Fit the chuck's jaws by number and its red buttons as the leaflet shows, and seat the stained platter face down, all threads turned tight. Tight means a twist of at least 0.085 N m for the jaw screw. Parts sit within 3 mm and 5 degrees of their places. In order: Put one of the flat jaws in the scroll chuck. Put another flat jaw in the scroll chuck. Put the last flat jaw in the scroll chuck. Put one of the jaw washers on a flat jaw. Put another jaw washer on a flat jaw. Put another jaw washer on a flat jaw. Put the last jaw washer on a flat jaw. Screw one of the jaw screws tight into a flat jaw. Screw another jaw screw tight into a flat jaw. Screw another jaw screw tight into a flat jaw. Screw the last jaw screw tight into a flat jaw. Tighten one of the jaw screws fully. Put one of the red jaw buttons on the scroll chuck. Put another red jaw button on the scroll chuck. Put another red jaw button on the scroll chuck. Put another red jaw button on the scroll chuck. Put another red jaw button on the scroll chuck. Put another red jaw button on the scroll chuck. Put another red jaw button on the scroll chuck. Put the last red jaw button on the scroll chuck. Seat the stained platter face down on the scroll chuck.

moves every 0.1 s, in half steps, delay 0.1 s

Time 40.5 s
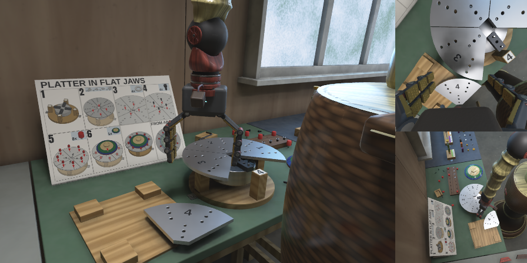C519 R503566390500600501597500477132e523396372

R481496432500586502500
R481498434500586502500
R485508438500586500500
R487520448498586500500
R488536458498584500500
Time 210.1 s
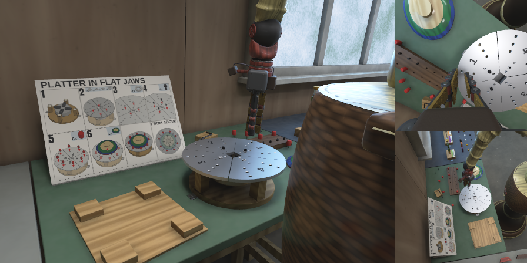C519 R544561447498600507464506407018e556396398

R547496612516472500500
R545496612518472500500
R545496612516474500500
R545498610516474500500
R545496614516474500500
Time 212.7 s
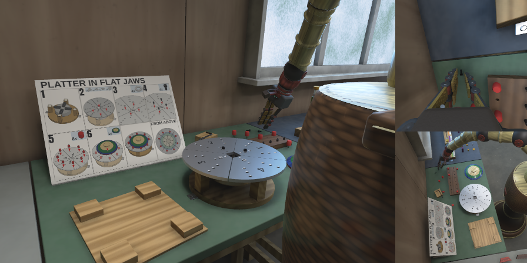C519 R577583535479588542539547421018e585451427

R494494494
R496496494
hold
hold
hold
hold
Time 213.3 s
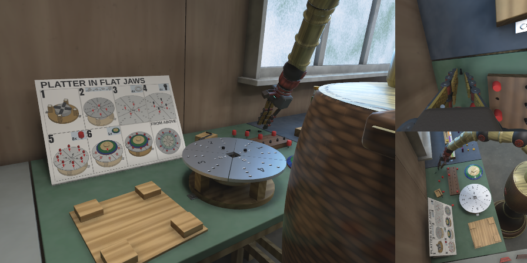C519 R576583535479588542539547421018e585450427

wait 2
R492498508
R486502520
R482506530
R482506532
R484506530
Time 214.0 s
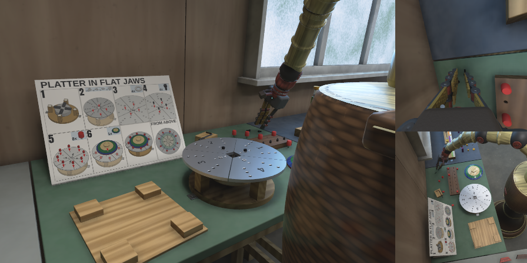C519 R574584539479588542539547421018e583454429

R484506524
R490512514
R494516504
R500514492
R504504486
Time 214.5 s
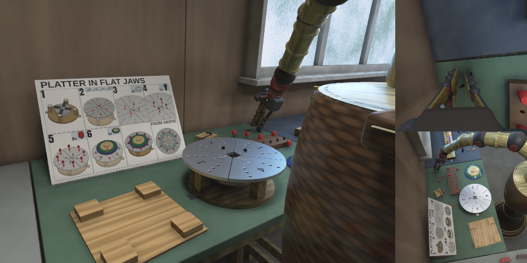C519 R571588544479588542539547421018e582461431

R510500476
R512500470
R512496470
R512496470
R512496470
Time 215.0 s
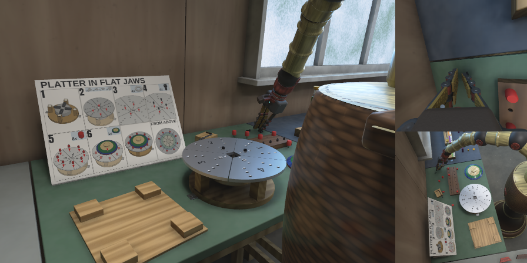C519 R574589539479588543539547421017e583459430

R512496470
R508496476
R506496482
R504496486
hold
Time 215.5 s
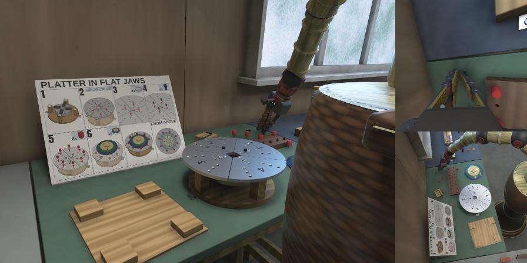C519 R576589534479588543539547421016e585456427

R498488498
R496480502
R494472504
R496470502
R498478500
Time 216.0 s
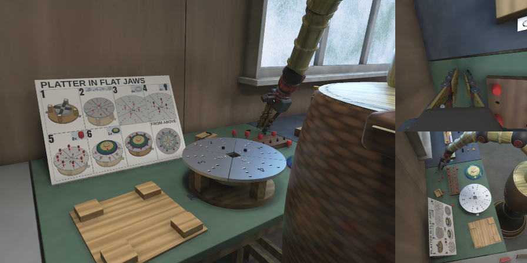C519 R576586534479588542539547421018e585453427

R500486498
hold
hold
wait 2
R498476496
R498456496
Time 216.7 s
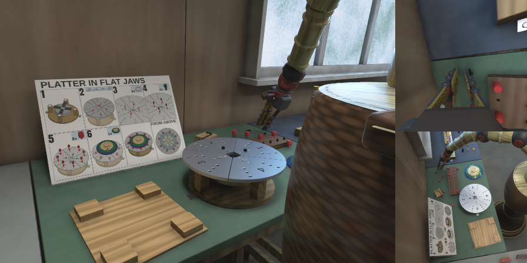C519 R576584535479588542539547421018e585451427

R492436500504500502500
R482436500506500506500
R464452506510500508500
R448472511514500508500
R444498513512500506500
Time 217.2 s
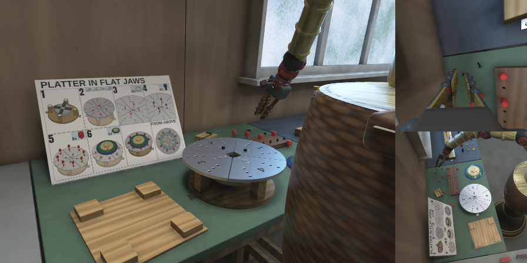C519 R571571536476585547537553423018e583443424

R452508517510500504500
R466520518
R478526518504500502500
R484528522
R486532520
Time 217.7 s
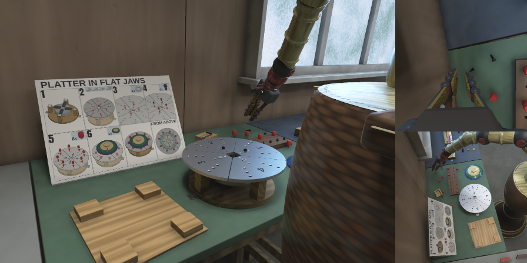C519 R562576541474582552535558427018e579450425

R486534520
R488534518
R492530514
R496526506
R498520498
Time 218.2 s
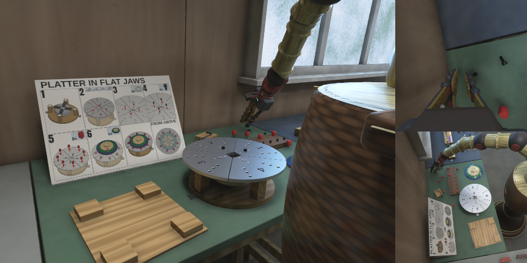C519 R559585547474582552535558427018e577461428

R500514494
R506506484
R510500474
R514496466
R514498464
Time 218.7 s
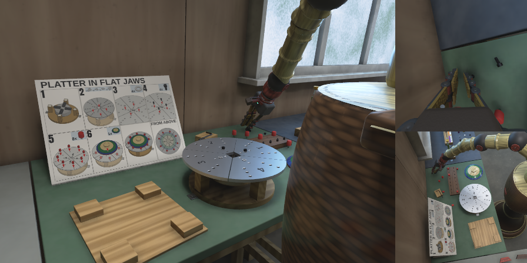C519 R560589544474581552535558427018e578464427

R514498466
R514498466
R514496468
R514496466
R514496466
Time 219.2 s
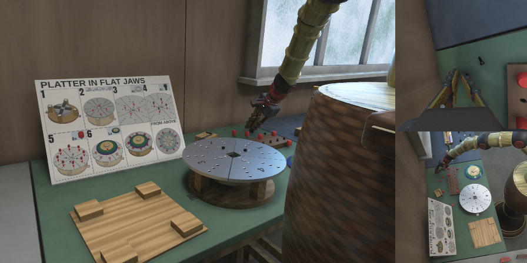C519 R564589537474581552535559427017e580461423

R514496466
R514498466
R512498468
R508498474
R504496482
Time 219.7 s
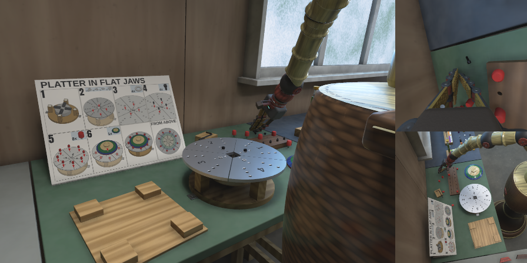C519 R568589530474581552535559427016e582459418

R502496490
R502494494
R500486498
R496478502
R496470504
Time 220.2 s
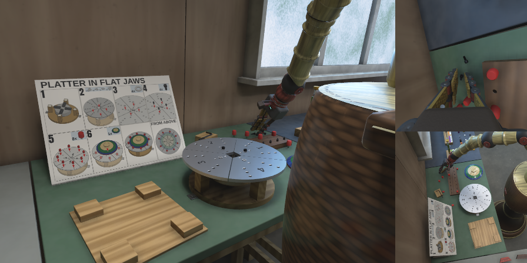C519 R568588528474581552535558427018e582458417

R496472502
R498480500
R498488498
hold
hold
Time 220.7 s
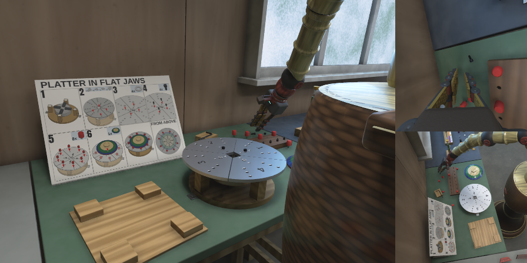C519 R568584529474581552535558427018e582454417

hold
R498484498494502502500
R498476500488504502500
R498476504476506502500
R496492500464508502500
R498500500456512502500
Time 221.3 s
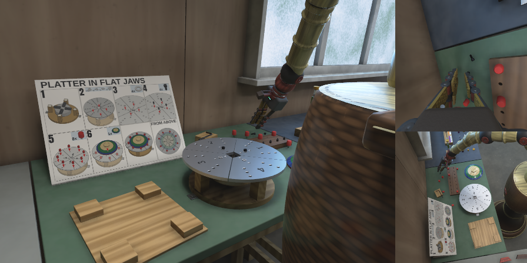C519 R567581530474585546533553422018e582449422

R498506498454514500500
R500508498452516497500
R500510498454514498500
R500514496470510498500
R498516494
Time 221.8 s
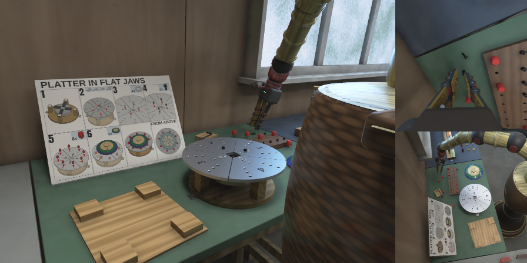C519 R567583531477596513523518404018e580458434

R496508496498502500500
Re496546494
hold
hold
hold
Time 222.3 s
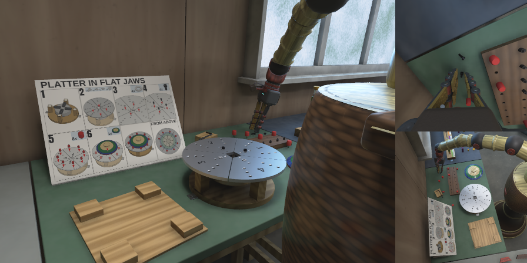C519 R567586531478597508521512403018e580466434

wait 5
R500494496
hold
hold
hold
R496502492500514500500
R494512490500526500500
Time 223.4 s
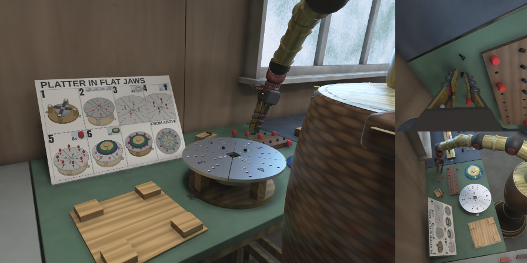C519 R567586531478597508520512403018e580466434

R492516492500524500500
R494514496
R496506496
R498500496
hold
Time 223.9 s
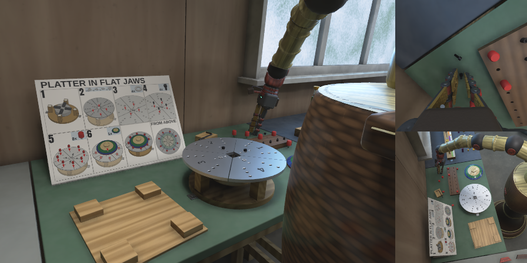C519 R566590530479597510507512401018e579466433

R498498496500500500491
hold
hold
hold
hold
hold
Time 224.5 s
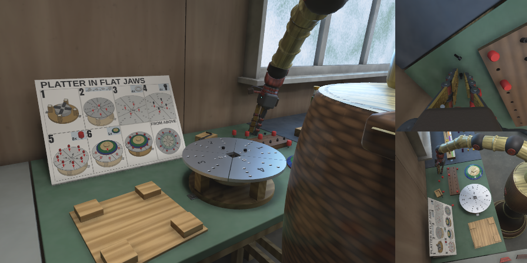C519 R566590530479597510507512401014e579466433

hold
hold
R504478494
R508456490
R514422490
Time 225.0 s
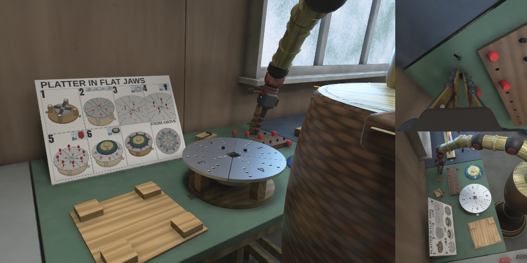C519 R566588530479597510507512401010e579465433

R518404484
R514392478502492496500
R504396468502480494500
R483428440500468492500
R467464412498460490500
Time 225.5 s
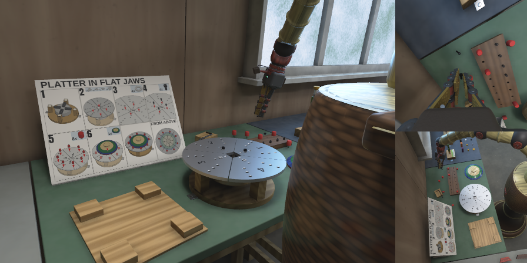C519 R569566525480597511516514402010e580442430

R455492392498456490500
R453494390500454490500
R455496388498454490500
R455496388498454490500
R457496388498454490500
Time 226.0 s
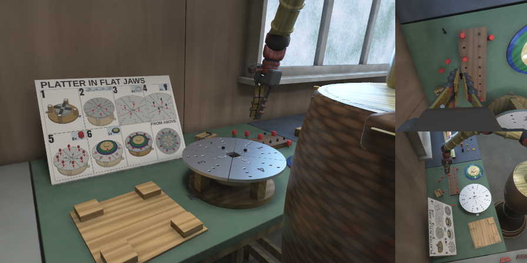C519 R558564499486599505552511415010e573423421

R455496388500456490500
R455496390500456490500
R455496390498456490500
R457496394498456490500
R461498400498458490500
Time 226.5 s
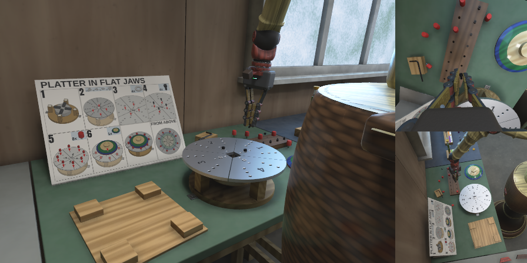C519 R547564472494600501581506441010e563411410

R467498414498464492500
R473498430498472494500
R482504456498484496500
R494510478500492498500
R500510494
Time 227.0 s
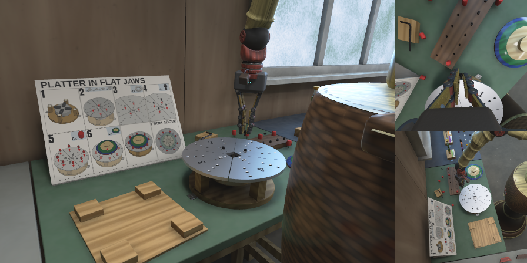C519 R540565455500600501593500462010e555405402

hold
hold
hold
hold
hold
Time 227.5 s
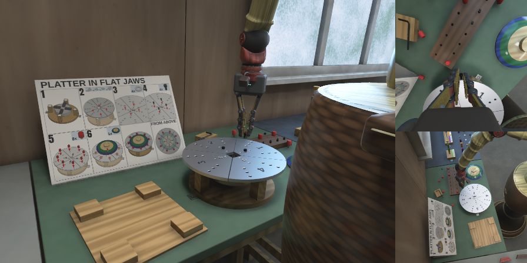C519 R540566455500600501593500463010e554406403

hold
R502498500
hold
R502498500
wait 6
R502504496498500500500
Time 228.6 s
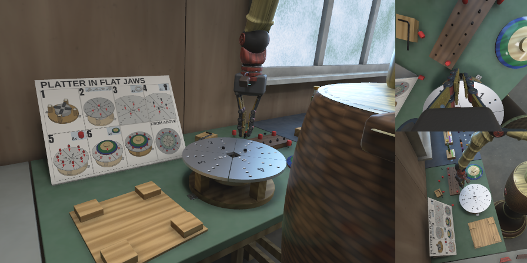C519 R540566455500600501593500463010e555406403

R502510494
R500510492
R498502490
R498496490
R500494490
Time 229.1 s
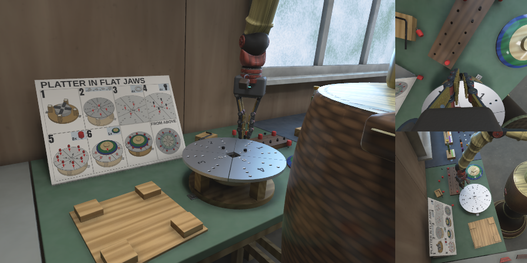C519 R540568454500600500593500463010e554407404

R500490494
R498488492
R498490490
R498492488
R498494488
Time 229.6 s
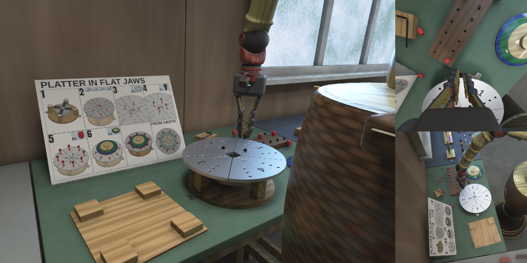C519 R539566453500600500593500463010e554406402

R496494488
R496496490
R498498490
hold
hold
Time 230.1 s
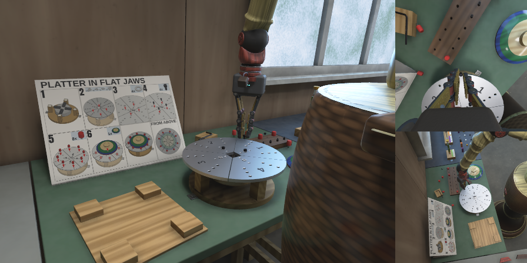C519 R538566451500600500593500463009e553405401

hold
R500476500
R502458498500498500500
R498448482500482502500
R497458452500460500500
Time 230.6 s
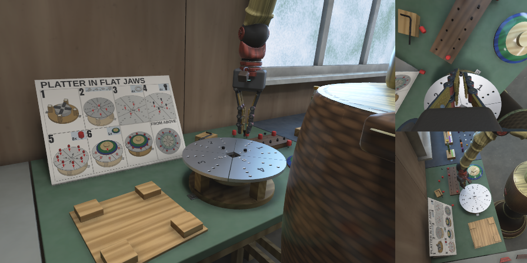C519 R538561451500600500593500464009e554402399

R491472426500436500500
R487486408500420500500
R487496400498414502500
R487498400498412502500
R489498402498412500500
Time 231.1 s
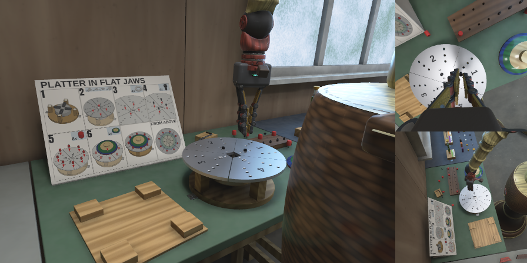C519 R535557431499600500597501524009e552394389

R489498406500416500500
R491498418500428502500
R493498432498442502500
R496504458498464500500
R500510480498480500500
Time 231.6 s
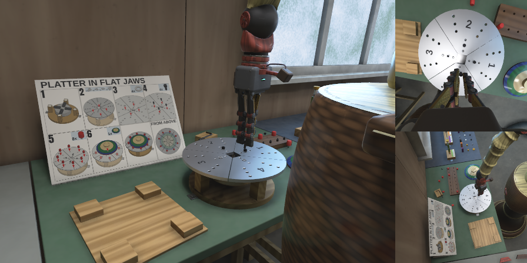C519 R532557410500600500564500577009e549389379

R502508494
hold
hold
R504496496
hold
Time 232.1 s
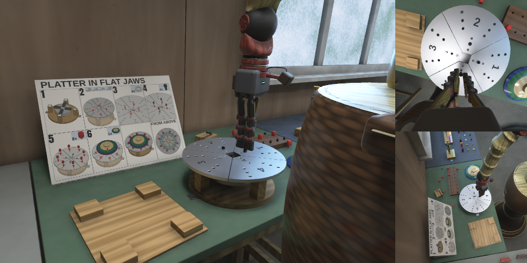C519 R532558409500600499560501580009e548390379

hold
R502498500
R504498502
hold
hold
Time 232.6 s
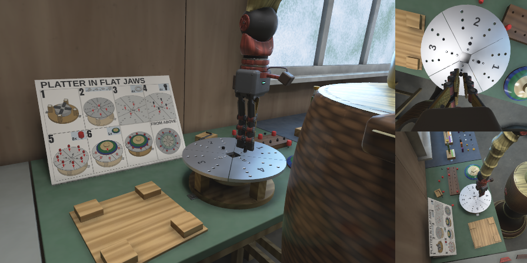C519 R532558409500600499561501580009e548390379

hold
R502498498
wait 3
R504508500
R504520498
R504522498
R502516500
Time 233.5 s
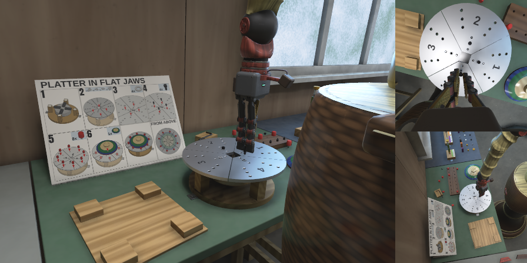C519 R532561409500600499561501580009e547392381

R502510500
R504510496
hold
R502500498
R502498500
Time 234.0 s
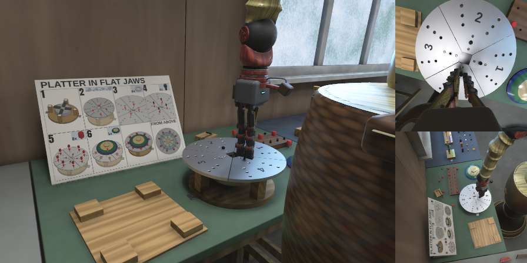C519 R532564409500600499561501580009e546395383

hold
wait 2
R502504498
R502510498502500500504
hold
R502502500
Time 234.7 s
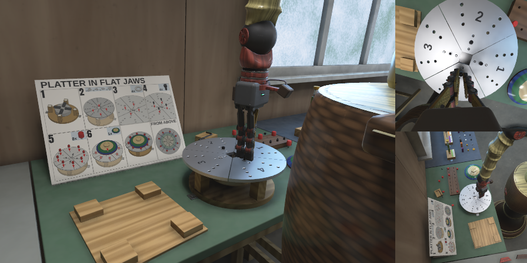C519 R532566409500600499561501580009e546396383

R506502502
R508504504
R506506508
R498506510
R490504516500500500500
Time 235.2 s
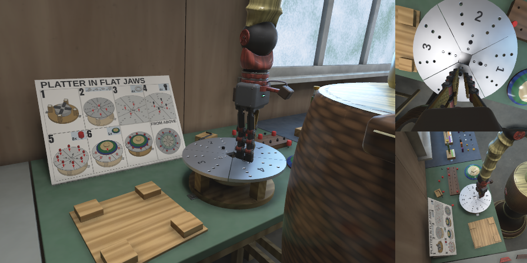C519 R533566409500600500560500580014e546396384

R482504518
R482504506
R484504496
R500504484
R514498480
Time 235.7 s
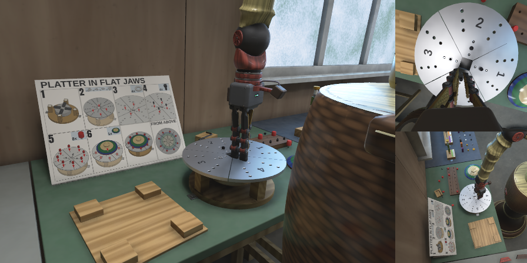C519 R529567411500600499560501580013e544398385

R524496476
R526496476
R524496488
R518496502
R504496516
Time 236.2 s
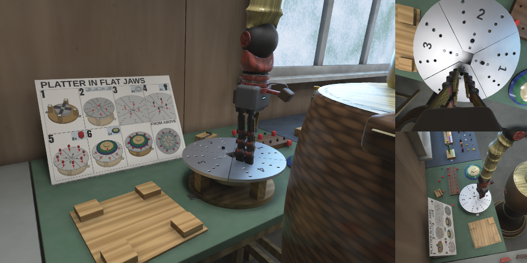C519 R533567408500600500561500580013e546397383

R490498520
R480498524
R478496522
R484496506
R486494496
